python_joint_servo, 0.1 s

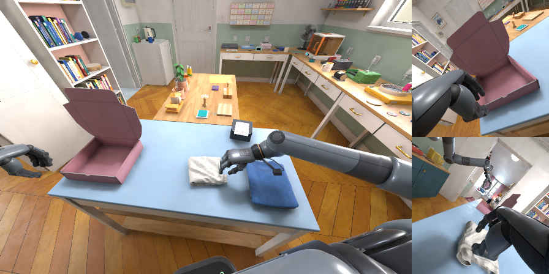R joints 1 84 -15 126 131 -41 -67, 422 -182 83, 9 40 -91, 22 88 41, 13, tips 17 26 123, 25 67 125, 6 44 75, -13 40 67. L joints -1 55 22 119 64 -80 3, 517 442 194, 10 -3 -99, -98 19 -10, 21, tips 17 -28 124, 25 -65 124, 6 -65 125, -14 -66 121. Torso joints 577. Base. Head -14 43. Camera 130 -20 578, 71 -18 -68, -25 -97 0
right.servo_j([0.009, 1.469, -0.270, 2.207, 2.294, -0.715, -1.175])
right.gripper.move(0.013)
right.move_thumb(0.017, 0.026, 0.123)
right.move_index(0.025, 0.067, 0.125)
right.move_middle(0.006, 0.044, 0.075)
right.move_ring(-0.013, 0.040, 0.067)
left.servo_j([-0.021, 0.963, 0.392, 2.074, 1.112, -1.388, 0.049])
left.gripper.move(0.021)
left.move_thumb(0.017, -0.028, 0.124)
left.move_index(0.025, -0.065, 0.124)
left.move_middle(0.006, -0.065, 0.125)
left.move_ring(-0.014, -0.066, 0.121)
torso.move(0.577)
base.move(0.000, 0.000, 0.000)
head.move(-0.250, 0.750)

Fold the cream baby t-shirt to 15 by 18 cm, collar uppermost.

right.servo_j([0.067, 1.535, -0.294, 2.251, 2.238, -0.660, -1.039])
right.move_index(0.025, 0.067, 0.124)
right.move_middle(0.006, 0.044, 0.074)
left.move_thumb(0.017, -0.027, 0.124)
left.move_index(0.025, -0.066, 0.124)
head.move(-0.248, 0.749)
